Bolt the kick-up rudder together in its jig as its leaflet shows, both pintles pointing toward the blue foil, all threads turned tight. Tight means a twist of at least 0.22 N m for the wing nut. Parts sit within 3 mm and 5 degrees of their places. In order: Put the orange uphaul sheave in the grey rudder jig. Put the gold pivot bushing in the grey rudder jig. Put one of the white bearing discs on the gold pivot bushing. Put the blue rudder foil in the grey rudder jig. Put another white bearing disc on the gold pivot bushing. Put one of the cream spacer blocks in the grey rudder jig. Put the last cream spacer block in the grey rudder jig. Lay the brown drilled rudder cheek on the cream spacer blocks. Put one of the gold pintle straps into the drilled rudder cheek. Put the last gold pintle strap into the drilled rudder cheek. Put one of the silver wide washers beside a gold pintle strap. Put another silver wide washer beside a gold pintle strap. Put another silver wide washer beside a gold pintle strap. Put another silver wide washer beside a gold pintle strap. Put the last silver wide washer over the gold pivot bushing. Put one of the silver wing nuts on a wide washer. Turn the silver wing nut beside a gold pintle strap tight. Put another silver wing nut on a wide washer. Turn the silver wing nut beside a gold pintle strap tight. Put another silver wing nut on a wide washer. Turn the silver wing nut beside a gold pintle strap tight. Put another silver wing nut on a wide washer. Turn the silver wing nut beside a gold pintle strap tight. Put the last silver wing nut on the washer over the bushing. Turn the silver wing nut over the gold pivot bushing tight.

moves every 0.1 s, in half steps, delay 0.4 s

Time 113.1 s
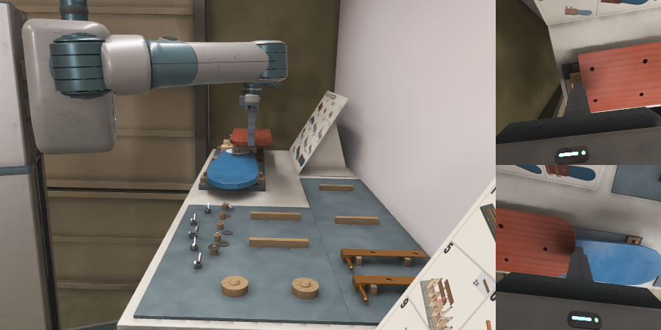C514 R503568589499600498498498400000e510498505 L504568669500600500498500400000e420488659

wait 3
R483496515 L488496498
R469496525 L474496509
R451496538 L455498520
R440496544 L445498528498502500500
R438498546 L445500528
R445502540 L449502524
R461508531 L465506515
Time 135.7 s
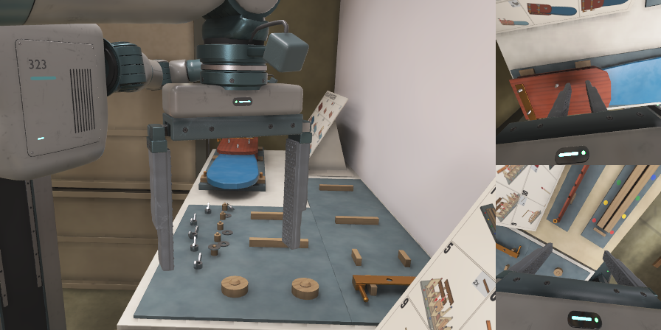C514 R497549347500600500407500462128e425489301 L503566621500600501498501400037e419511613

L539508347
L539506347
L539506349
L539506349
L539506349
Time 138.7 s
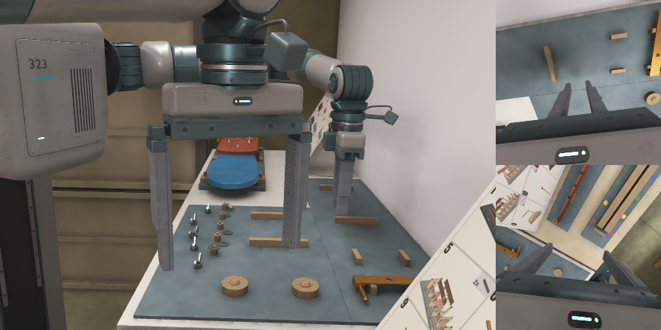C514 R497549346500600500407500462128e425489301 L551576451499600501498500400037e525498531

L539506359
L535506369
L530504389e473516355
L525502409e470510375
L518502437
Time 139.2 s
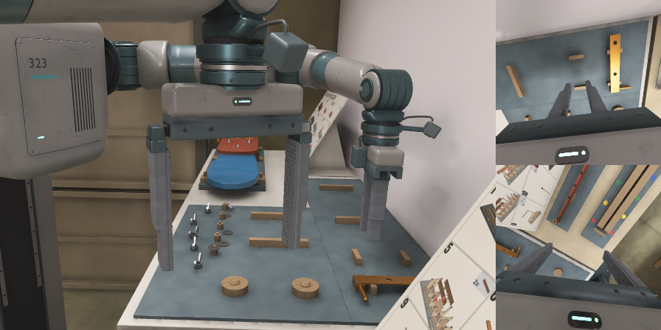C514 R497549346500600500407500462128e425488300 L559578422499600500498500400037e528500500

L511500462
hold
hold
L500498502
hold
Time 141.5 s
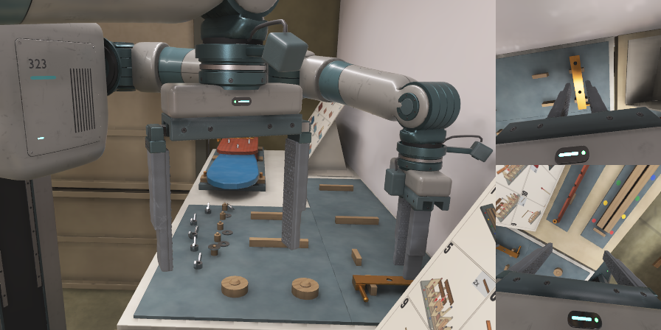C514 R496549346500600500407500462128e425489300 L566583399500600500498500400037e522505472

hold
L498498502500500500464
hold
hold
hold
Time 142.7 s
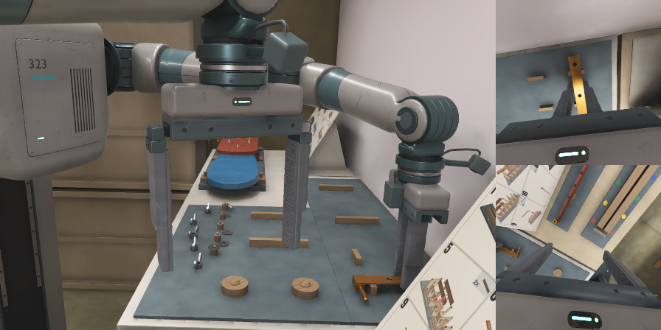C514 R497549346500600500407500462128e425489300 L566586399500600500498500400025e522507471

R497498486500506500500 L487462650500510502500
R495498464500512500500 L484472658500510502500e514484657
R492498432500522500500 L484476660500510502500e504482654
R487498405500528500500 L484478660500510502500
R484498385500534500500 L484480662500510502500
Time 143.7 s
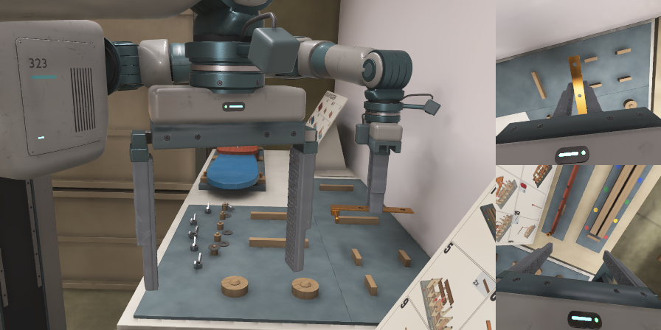C514 R495549334500600501403500475128e418490297 L563569440501600500488500401025e527495518

R487498407498528500500e478500493 L484480660500512502500
R490498432498520500500e490496498 L484480658500510502500
R495498460 L486480654502510502500
L487482644502510500500
L488484618
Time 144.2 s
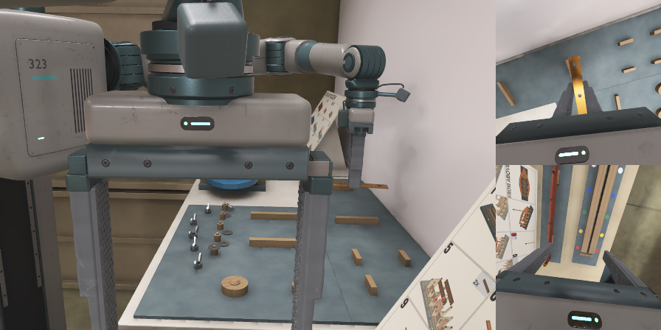C514 R493549309500600501400500501128e409492293 L560566470500600500482500402025e520494546

R498498498 L491488588500506500500e462500555
L492492554
hold
hold
L498496504
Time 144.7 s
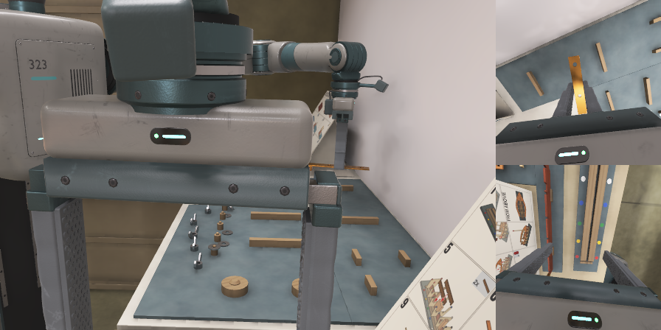C514 R492549300500600500400500509128e407491293 L558563498500600500475500403025e508495567

hold
hold
hold
hold
R496498498 L498496498
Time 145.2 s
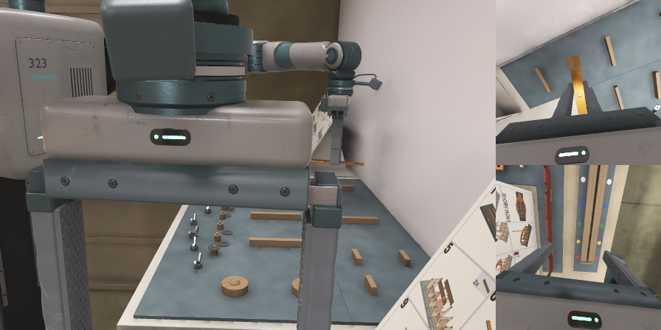C514 R492550300500600500400500509128e407491293 L557562505500600500473500404025e505494572

hold
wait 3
L498498500 B499501500
B494505502
B484513505
R496494506 L496496504500500500500 B472523509
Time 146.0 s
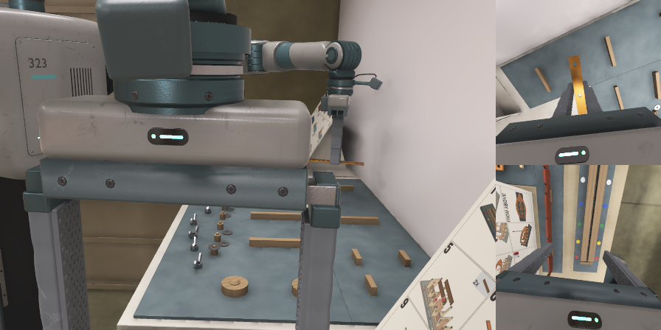C514 R492549300500600500400500509128e407491293 L557562505500600500474500404025e505494572

B461531512
R494488512498502498500 B454536515
B452538516
B453538515
R502504496 B458534514
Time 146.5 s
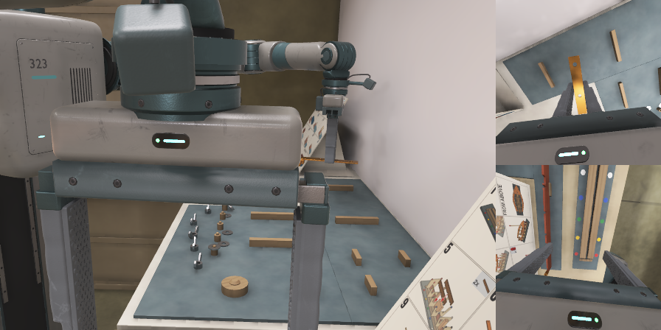C514 R490551307499600501400499508128e405491300 L554562512499600501475500403025e500494580

L500500496 B466527511
B477519508
B488510504
hold
hold
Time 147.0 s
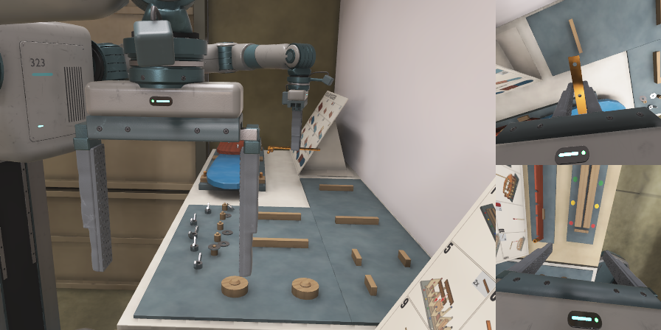C514 R482549340500600500400500504128e398491327 L535562549500600499480499402025e478494612

hold
hold
hold
hold
hold
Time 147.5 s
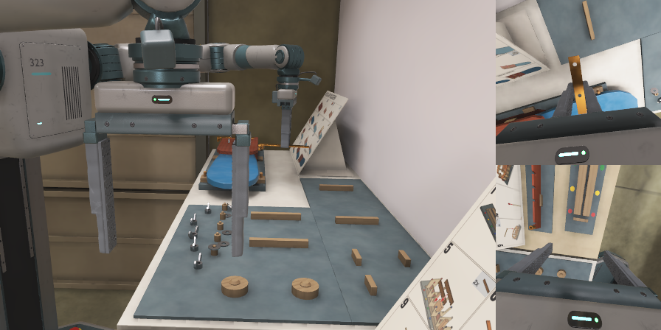C514 R481550348500600500400500502128e397491334 L530562557500600500481500402025e472494620

hold
hold
hold
hold
L485498519500498500500
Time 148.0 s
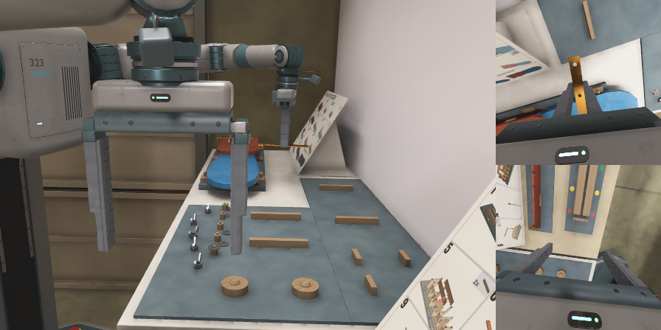C514 R480549348500600500400500502128e396491334 L529562558500600500481500402025e472494621

L472500543
L453504576500494500500
L436506602500494500500
L424508621500492500500
L417508631500492502500
L415508635500490502500
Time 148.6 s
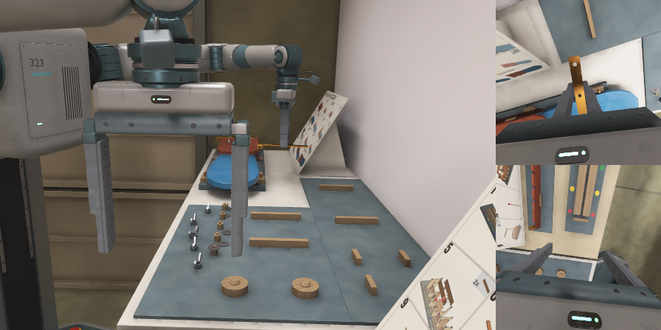C514 R480549348500600500400500502128e396491334 L528562560500600500482500402025e470495622

L415508635500490502500
L415510635500490502500
L415510635502492500500
L415508635502492500500
L415508635502492500500
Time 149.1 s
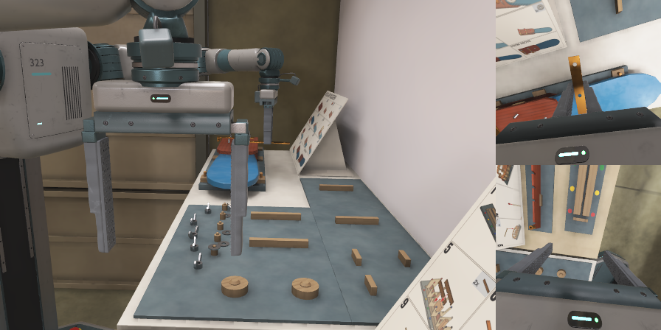C514 R480549348500600500400500502128e396491334 L515564581500600500487500401025e451499638

Re506500502 L417508631500490500500e377528536
L422508623500490502500
L436506600
L451504574
L468500545502498500500
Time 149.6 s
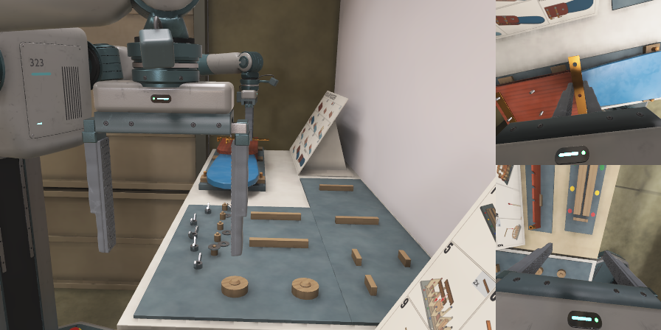C514 R480549348500600500400500502128e396491334 L500566607500600500492500400025e426503650

L483498521502498500500
hold
hold
hold
hold
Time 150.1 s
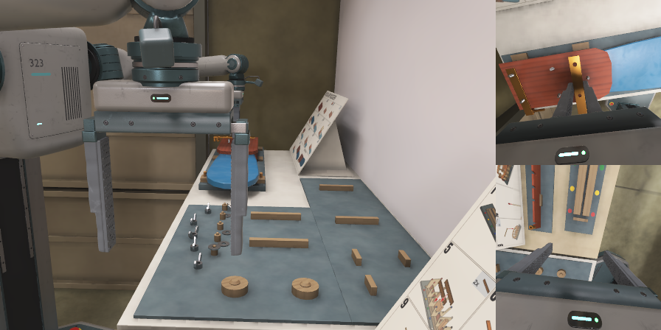C514 R480549348500600500400500502128e397491334 L489568625500600499496499400025e408507654

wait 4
L497498518
L499498538
L498498560
L497500570
L498504566e486506501
L498508554e494510500
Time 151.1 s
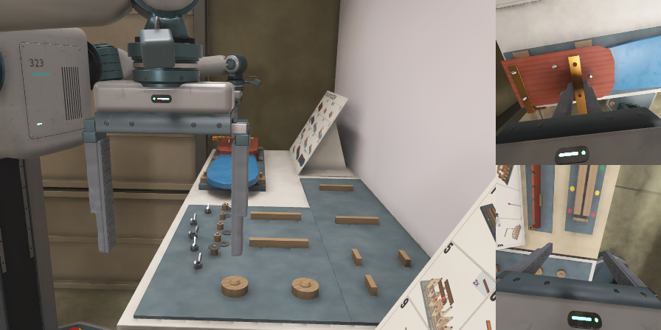C514 R480549348500600500400500502128e397491334 L488568627500600500497500400025e407507654

L497514534502498500500e498506500
L497516516
L498520506
L498518502
L498512500
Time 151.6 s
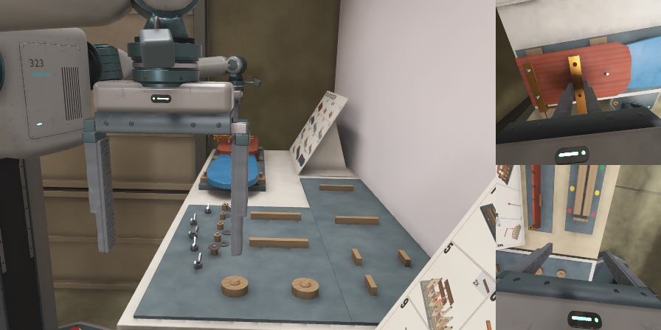C514 R480549348500600500400500502128e396491334 L488569639500600499497499400025e404508655

L498506500
hold
hold
hold
L498504498
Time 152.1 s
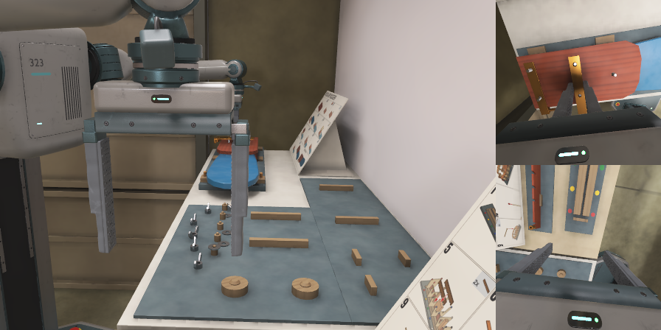C514 R480549348500600500400500502128e397491334 L488573641500600500498500400025e404508655

L498510498
L498516498
L498514500
hold
L498502500
hold
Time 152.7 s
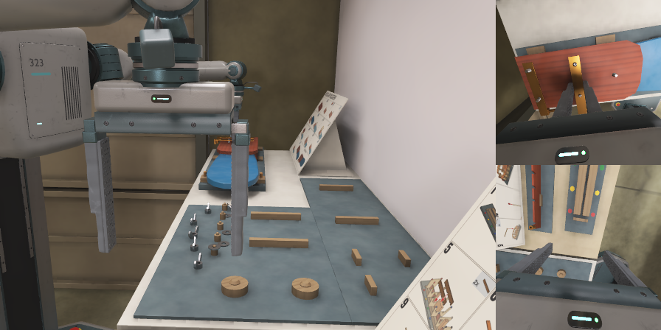C514 R480549348500600500400500502128e397491334 L488574641500600500498500400025e404508655

hold
L498500498500500500512
hold
hold
L498500500
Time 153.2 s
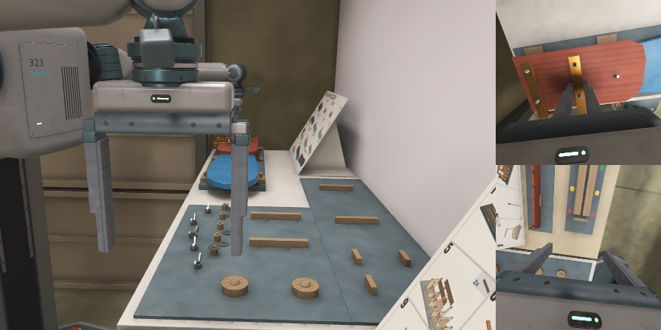C514 R480549348500600500400500502128e397491334 L488576641500600500498500400025e404508655

L498498500
L498480500
L498458496
L497438470
L498432438500498500500e522502497
L500446400500496500500
L501468372500494500500
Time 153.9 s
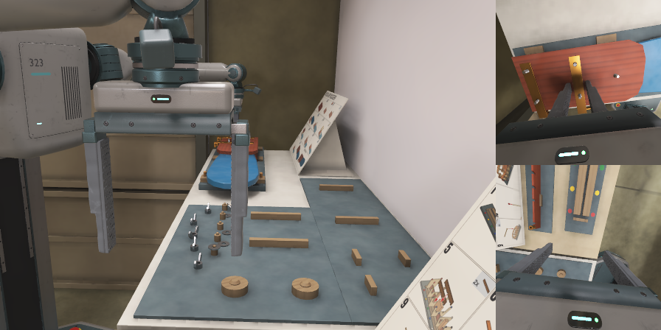C514 R480549348500600500400500502128e397491334 L488576641500600500498500400037e404508655

L499488356500492500500
L497500350500492500500
L497506348498492500500
L498508346498492500500
L500510346498492500500
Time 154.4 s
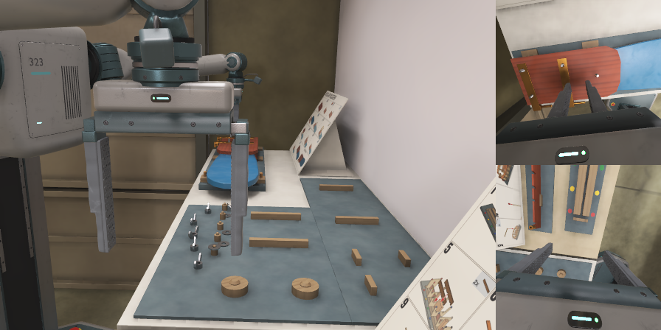C514 R480549348500600500400500502128e397490334 L488566629500600500500500400037e407508654

L500510346498492502500
L500512346498492500500
L498512346498492500500
L498514346498492500500
L498514346498492500500e631482431
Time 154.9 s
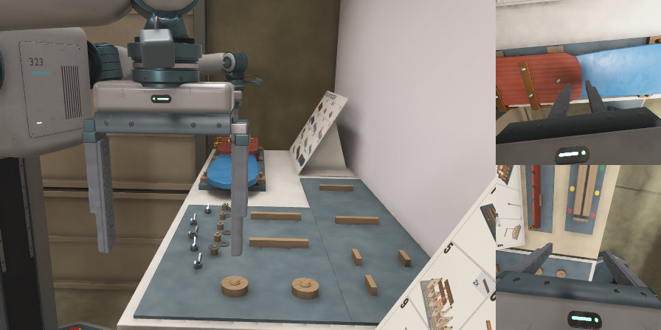C514 R480549348500600500400500502128e397490334 L489566603501600501505501400037e421504652

L500514346498492500500e633480423
L500514346498492500500e635478409
L499514348498492500500
L499516348498494500500
L497516348498494500500
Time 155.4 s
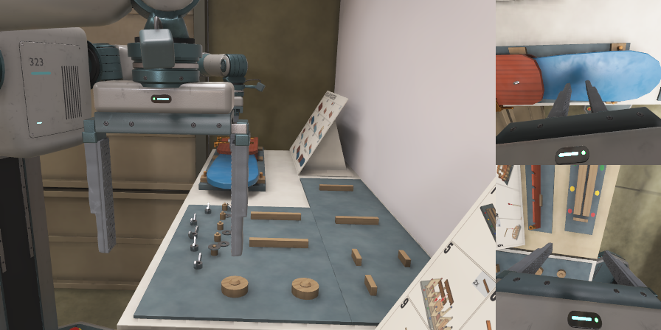C514 R480549348500600500400500502128e396490334 L489569574500600501510501401037e443501643

L498518346498494500500
L500516346498492500500
L499518348498492500500e601498360
L499518348498492500500
L499518350498492500500
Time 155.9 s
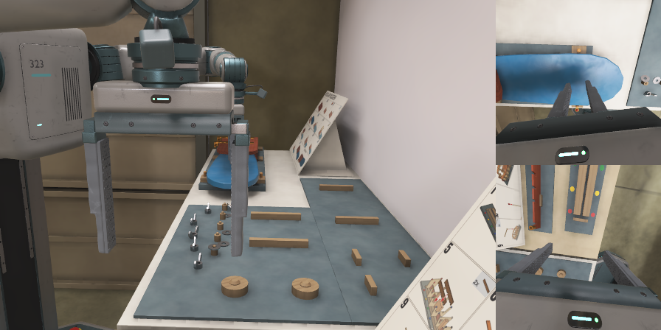C514 R480549348500600500400500502128e396491334 L489572542500600501516501401037e469498624

L499516356498492500500
L499516364
L498512390498494498500
L499510418
L498506452
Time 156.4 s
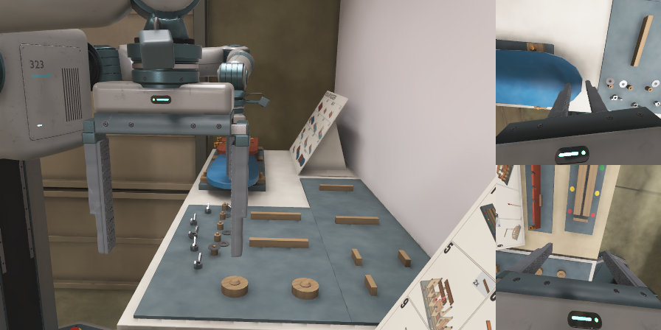C514 R480549348500600500400500502128e396491334 L490576513500600501521501402037e488497597

hold
L498500492
hold
hold
hold
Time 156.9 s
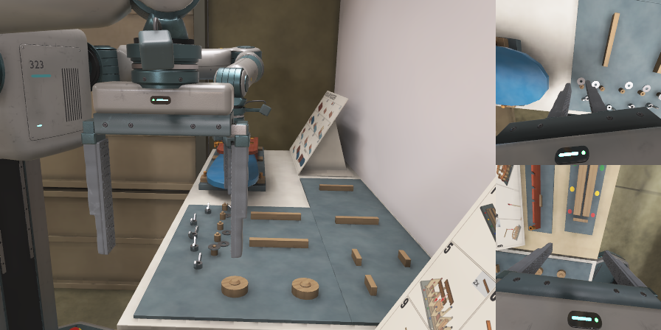C514 R480550348500600500400500502128e396491334 L490579493500600501524501403037e497499576

hold
hold
L500498504
L500498506
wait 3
L498500502
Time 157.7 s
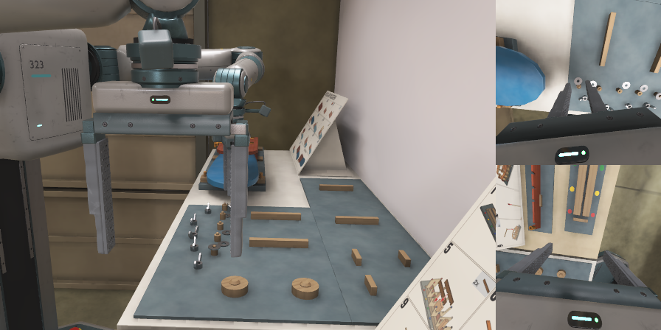C514 R480549348500600500400500502128e396491334 L490579491500600500524500403037e497499575

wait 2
L500506502500488500497
L500512502500478500500
L500530502498474502500
L500542502498476500500e502524496
L500550502498484500500
L500548502500490500500
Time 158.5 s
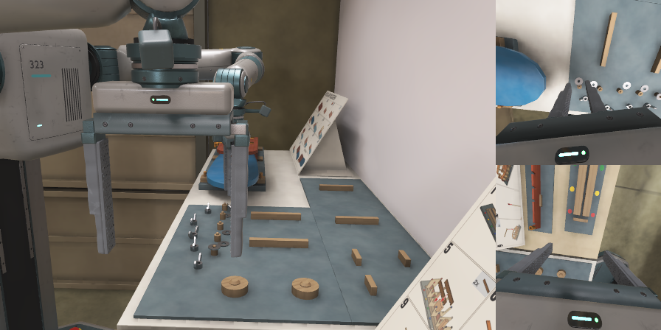C514 R480549348500600500400500502128e396491334 L490579492500600500525500403034e497500576

L498534502
hold
hold
hold
hold
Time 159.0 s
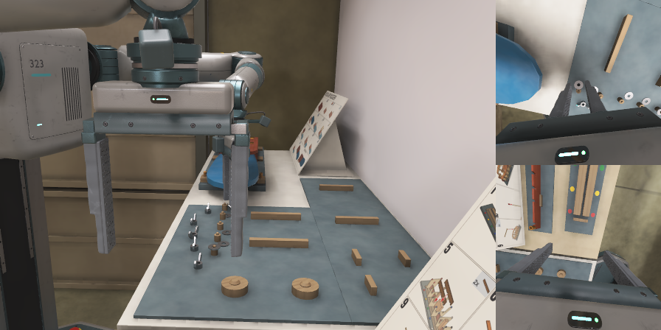C514 R480549348500600500400500502128e396491334 L490587492500600500538500408034e497504575

L500498502500500500467
hold
hold
hold
hold
